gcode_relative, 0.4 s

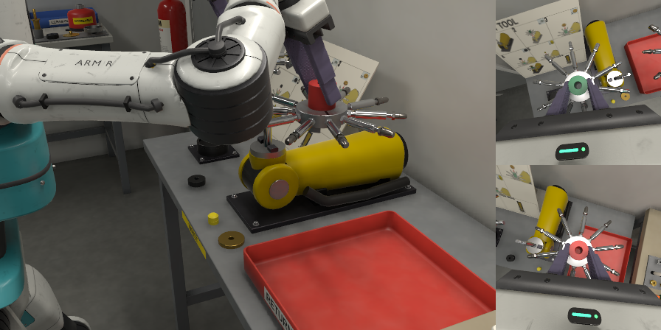R 558 -194 316, 43 4 -90, 9 -100 -1, 41. L 561 146 330, 42 -8 -90, -18 -98 0, 41. Camera 117 -881 581, 37 82 -44, 91 -42 -3

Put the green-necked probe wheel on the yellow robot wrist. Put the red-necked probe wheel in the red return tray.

T1 G91 G1 X3.2 Y-72.3 Z-64.6 A-0.1 B0.1 C-7.4 S31.2
T2 G91 G1 X-3.5 Y-85.4 Z34.6 A0.4 B0.2 C-8.8 S1.3
